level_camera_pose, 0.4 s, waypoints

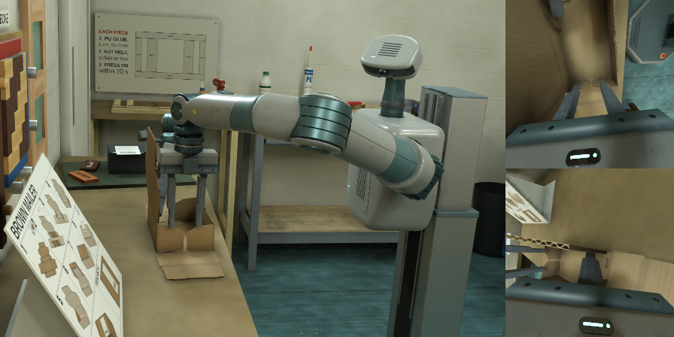R -212 507 1491, -9 74 -67, -20 64 74, 0. L -127 474 1332, -1 100 0, 97 1 25, 51. Base. Camera 551, 2 25 97, 100 -6 0
R447627623491574433480564574000 L468619583499600500597501525051 B500500500

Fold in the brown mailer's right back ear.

R449620632491573433481565574000 L468622583500600500597500526052 B499500500
